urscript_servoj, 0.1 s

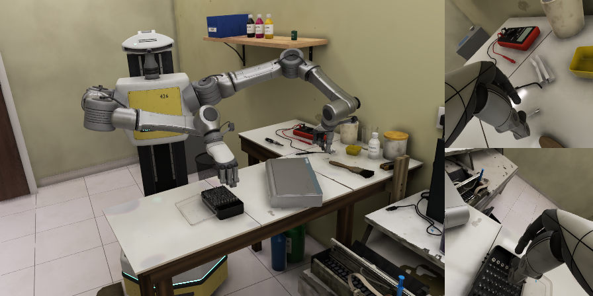R joints 98 15 -87 95 57 -74 94, 614 209 96, 0 0 -100, 97 25 0, 0, tips 18 38 122, 20 62 125, 6 47 80, -11 43 72. L joints 75 106 -106 81 -77 99 -17, 311 686 40, 0 0 -100, 100 1 0, 5, tips 17 -35 122, 18 -67 124, 7 -46 80, -11 -43 71. Torso joints 525. Base. Camera 1689 17 649, -92 15 -36, 19 98 -6
servoj([1.7037, 0.2663, -1.5126, 1.6520, 0.9948, -1.2927, 1.6322]) # right
rq_move(255) # right
set_thumb([0.018, 0.038, 0.122]) # right
set_index([0.020, 0.062, 0.125]) # right
set_middle([0.006, 0.047, 0.080]) # right
set_ring([-0.011, 0.043, 0.072]) # right
servoj([1.3144, 1.8526, -1.8575, 1.4063, -1.3413, 1.7232, -0.2909]) # left
rq_move(243) # left
set_thumb([0.017, -0.035, 0.122]) # left
set_index([0.018, -0.067, 0.124]) # left
set_middle([0.007, -0.046, 0.080]) # left
set_ring([-0.011, -0.043, 0.071]) # left
set_torso([0.525])
set_base([0.000, 0.000, 0.0000])

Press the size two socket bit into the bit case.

set_thumb([0.018, 0.039, 0.122]) # right
set_index([0.020, 0.058, 0.124]) # right
servoj([1.2786, 1.8299, -1.8713, 1.4071, -1.3307, 1.6682, -0.2865]) # left
set_index([0.018, -0.066, 0.124]) # left
set_middle([0.006, -0.047, 0.080]) # left
set_base([0.000, 0.000, -0.0003])
